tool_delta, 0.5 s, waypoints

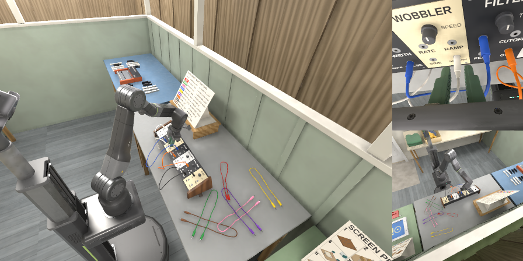R -146 903 915, -30 95 -9, 39 4 -92, 18. Base. Camera 1012, 2 65 76, 100 -2 0

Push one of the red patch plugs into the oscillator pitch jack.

R481517400494502513494 B500500500
